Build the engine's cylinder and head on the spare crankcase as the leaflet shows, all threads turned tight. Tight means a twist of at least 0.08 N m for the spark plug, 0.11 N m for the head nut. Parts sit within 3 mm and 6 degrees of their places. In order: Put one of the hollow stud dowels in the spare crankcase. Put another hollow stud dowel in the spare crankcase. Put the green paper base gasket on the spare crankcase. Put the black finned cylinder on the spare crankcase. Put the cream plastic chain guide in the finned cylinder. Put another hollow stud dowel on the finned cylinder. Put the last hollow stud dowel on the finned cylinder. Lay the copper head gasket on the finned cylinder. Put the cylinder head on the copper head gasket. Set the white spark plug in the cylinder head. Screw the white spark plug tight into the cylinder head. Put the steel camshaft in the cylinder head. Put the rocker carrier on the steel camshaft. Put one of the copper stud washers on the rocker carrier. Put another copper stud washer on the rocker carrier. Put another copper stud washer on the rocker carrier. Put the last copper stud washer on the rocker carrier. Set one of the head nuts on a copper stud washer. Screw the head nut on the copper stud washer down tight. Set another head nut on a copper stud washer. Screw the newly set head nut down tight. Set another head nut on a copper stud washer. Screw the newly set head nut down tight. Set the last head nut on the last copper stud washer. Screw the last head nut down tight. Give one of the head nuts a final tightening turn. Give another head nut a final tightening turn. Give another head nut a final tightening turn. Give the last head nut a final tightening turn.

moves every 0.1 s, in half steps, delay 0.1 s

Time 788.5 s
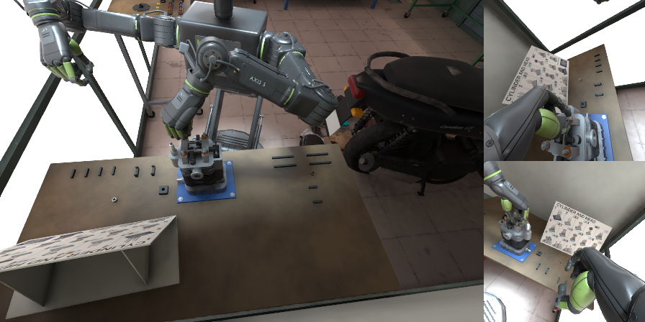C556 R396599384526596502512498401015t517526607i517568608m507543574r490540566l479539559e352596463 L461618353501600501581499559000t509465625i522445626m507455570r490458562l478460556e549601367

Lt494500499i506499499
Lt498502499i503498499
Lt503505500i497495500
Lt509506500i492493500
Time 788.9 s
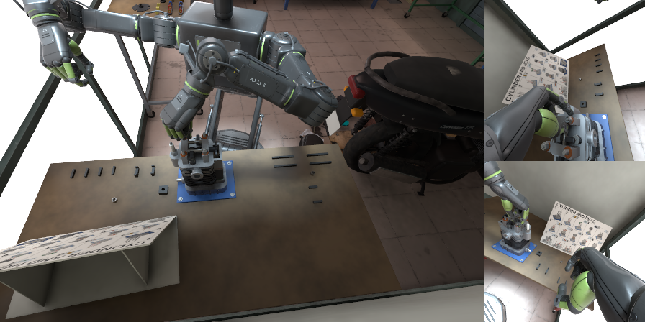C556 R396599384526596502512498401015t517526607i517568608m507543574r490540566l479539559e352596463 L461618353501600501581499559000t503465624i527445625m507455570r490458562l478460556e549601367

Lt512505500i489495500
Lt510501500i492499500
Lt505494499i496506499
Lt502487497i501514497
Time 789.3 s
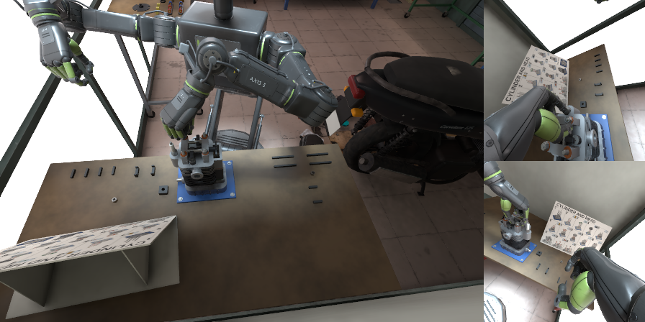C556 R396599384526596502512498401015t517526607i517568608m507543574r490540566l479539559e352596463 L461618353501600501581499559009t515470624i517438626m507455570r490458562l478460556e549601367

Lt501483496i503517495
Lt497485496i503516495
Lt497485496
Li502516494
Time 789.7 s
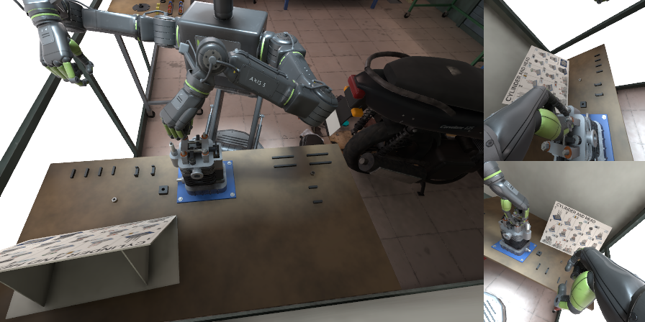C556 R396599384526596502512498401015t517526607i517568608m507543574r490540566l479539559e352596463 L460618353501600501581499559003t516467624i517442626m507455570r490458562l478460556e549601367

Lt499484495
Lt500483495i503516494
hold
Lt501482496
